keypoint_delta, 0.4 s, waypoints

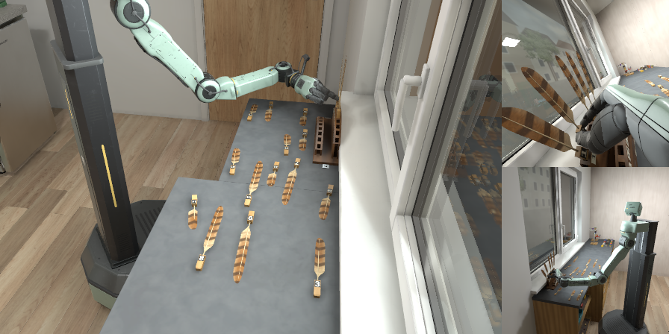R 330 750 1555, 88 38 -29, -17 -32 -93, 4, tips 20 38 149, 22 68 150, 8 54 76, -14 52 67. Base. Camera 1643, 0 57 82, 100 -1 0

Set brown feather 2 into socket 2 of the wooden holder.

R500503498499499496501502504t501514496i502486495m500499500r500500500
